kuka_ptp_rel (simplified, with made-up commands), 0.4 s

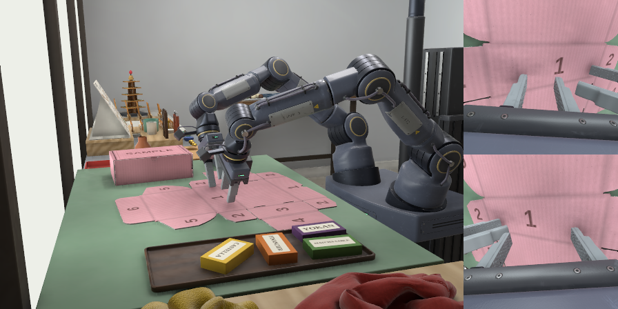R joints -4 52 11 61 -1 67 12, 608 -42 44, 0 47 -88, 0 -88 -47, 90. L joints -4 52 8 61 1 66 8, 609 57 34, 0 -47 -88, 0 -88 47, 41. Torso joints 350. Base. Camera 985 1124 377, -33 -92 -21, -94 35 -2

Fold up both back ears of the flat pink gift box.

R: PTP_REL {A1 -0.94, A2 -0.83, A3 -1.76, A4 -0.34, A5 -2.07, A6 1.72, A7 0.73}
R: GRIP(75.0)
L: PTP_REL {A1 -0.52, A2 -0.99, A3 -1.51, A4 -0.48, A5 -1.80, A6 1.93, A7 0.41}
